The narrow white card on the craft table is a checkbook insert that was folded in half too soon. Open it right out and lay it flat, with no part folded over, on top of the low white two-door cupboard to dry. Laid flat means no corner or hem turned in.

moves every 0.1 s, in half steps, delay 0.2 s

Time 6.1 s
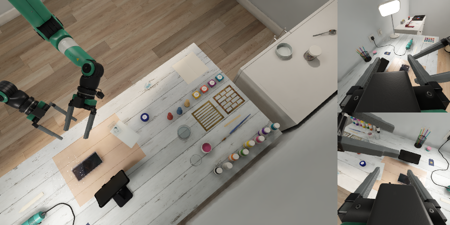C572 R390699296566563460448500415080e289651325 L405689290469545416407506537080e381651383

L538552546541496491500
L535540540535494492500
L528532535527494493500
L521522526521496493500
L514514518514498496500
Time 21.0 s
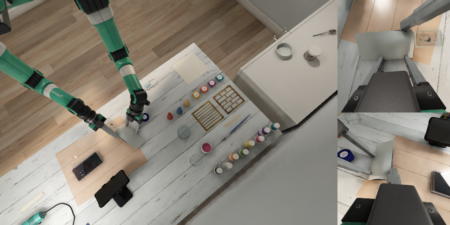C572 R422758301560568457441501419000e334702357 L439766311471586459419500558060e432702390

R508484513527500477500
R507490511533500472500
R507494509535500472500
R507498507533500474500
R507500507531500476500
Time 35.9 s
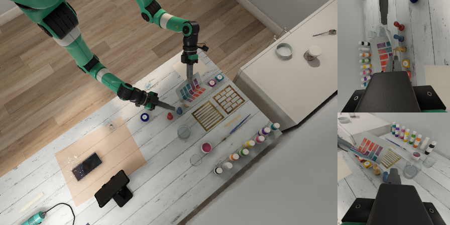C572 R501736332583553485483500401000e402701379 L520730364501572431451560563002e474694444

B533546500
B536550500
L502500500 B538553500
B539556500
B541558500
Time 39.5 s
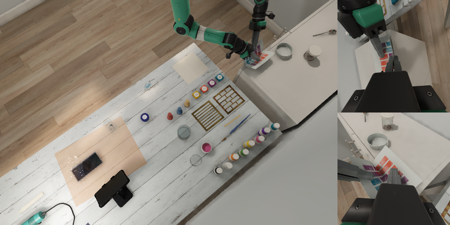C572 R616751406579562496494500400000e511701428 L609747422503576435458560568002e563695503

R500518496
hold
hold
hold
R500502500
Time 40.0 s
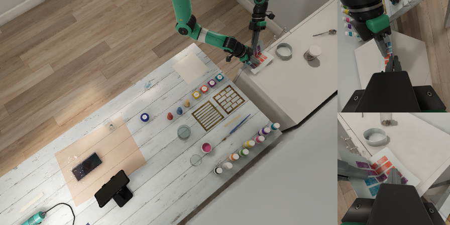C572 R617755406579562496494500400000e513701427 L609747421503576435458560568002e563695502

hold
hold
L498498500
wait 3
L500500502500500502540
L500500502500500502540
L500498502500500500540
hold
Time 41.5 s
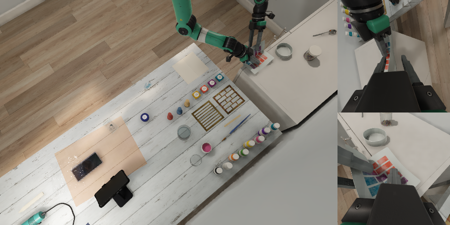C572 R617755405579562496494500400000e513701427 L608747422503576435458560568044e562695503

L476556553492490513500
L478562539
L486566520
L495568507
L503560496
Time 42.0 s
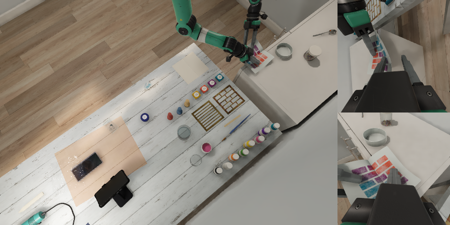C572 R617755406579562496494500400000e513701427 L604758430501572431450560562045e558698509

L509550489
L510536485
L512526484
L509516489
L505506495
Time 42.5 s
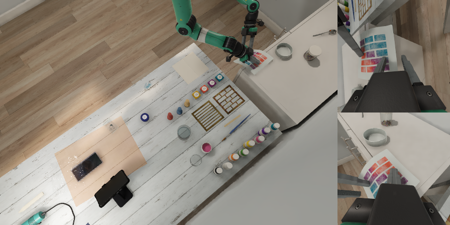C572 R617755406579561496494500400000e512701427 L606769428501572431450560563044e564695504

L493482509
L484456520
L479428527
L483414522
L490434513
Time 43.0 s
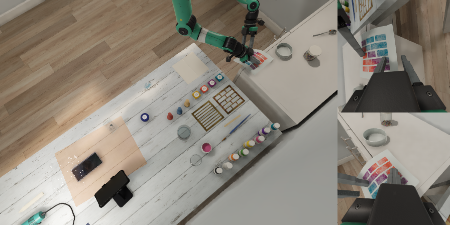C572 R617755406579561496494500400000e513701427 L604763430501573431450560563044e559697508

L495466507
hold
hold
hold
R505502493 L492486517
R512502482 L484474536
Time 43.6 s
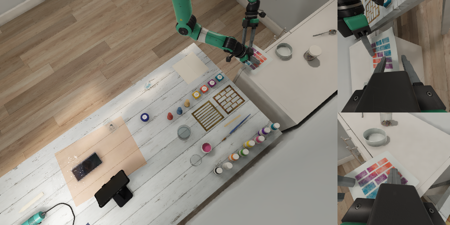C572 R617755406579561496494500400000e513701427 L603755432501573431450560563044e556699511

R524502467 L478468549
R535502455500500504500 L478470549
R540502447 L484478532
R542502445499500506500
R542502445
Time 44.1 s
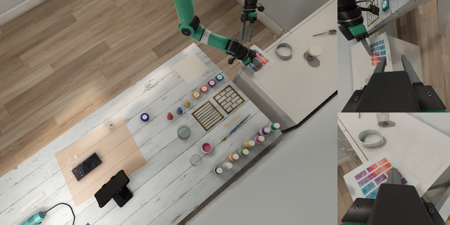C572 R622755399578562496494500400000e521699423 L599749440501573431450560563044e549701517

R542502447499500506500
R542502447
R540502447501502506500
R533502456
R524502469
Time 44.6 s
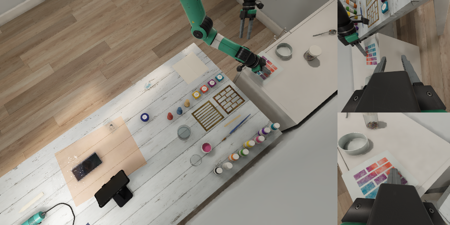C572 R632755387576564496495500400000e535692414 L599748441501573431450560563044e548701518

R512502484
hold
hold
hold
R500488500
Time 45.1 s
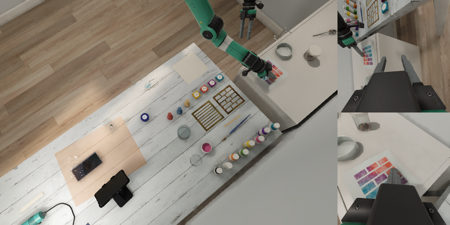C572 R636755382575565495494500400000e540688410 L599748441501573431450560563044e548701518

R498472498500500500540
R486460498499506492500
R471458497498510486500
R460460499498514482500
R453458498498516480500
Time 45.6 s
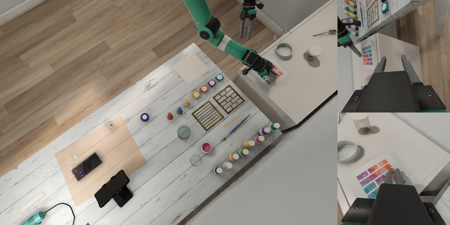C572 R633750382577563493491500400023e534692413 L599748441501573431450560563044e548701518

R430458500498512482500
R404460504498508486500
R386462504499504488500
R382462504497504488500
R382462504496504486500
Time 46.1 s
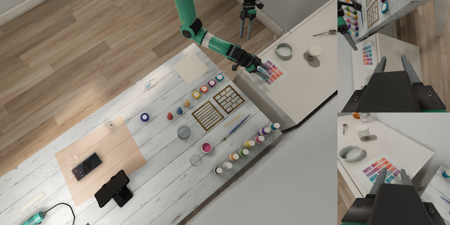C572 R616741381583554485482500402040e514701423 L599748441501573431450560563044e548701518

R388464505499504488500
R424474505499502490500
R464486502
hold
hold
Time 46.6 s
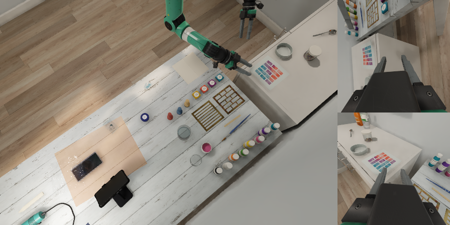C572 R595734382587547483480500402040e498702435 L599748441501573431450560563044e548701518

hold
hold
hold
hold
hold
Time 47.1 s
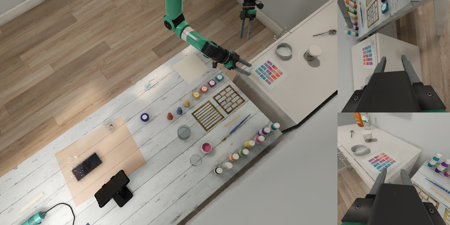C572 R595734382587547483480500402040e498702435 L599748441501573431450560563044e548701518

hold
hold
hold
hold
hold
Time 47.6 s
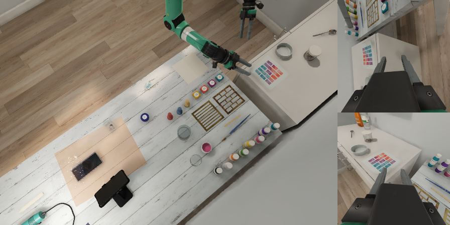C572 R595734382587547483480500402040e498702435 L599748441501573431450560563044e548701518

done
